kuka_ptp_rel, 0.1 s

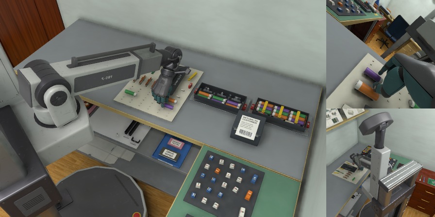R joints -3 74 95 -13 -109 158, 504 -27 31, -1 1 -100, -91 -42 0, 10, tips 15 25 122, 15 65 122, 7 36 87, -9 31 78, -18 33 70. Torso joints 692. Base. Camera -63 -805 1030, 40 55 -73, 80 -60 -2

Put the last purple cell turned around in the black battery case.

PTP_REL {A1 0.01, A2 -0.14, A3 -0.2, A4 0.01, A5 0.14, A6 0.03}
GRIP(7.2)
SET_thumb({thumb_x 0.1, thumb_y 1.9, thumb_z 0.1})
SET_index({index_x 0.1, index_y -1.0, index_z 0.8})
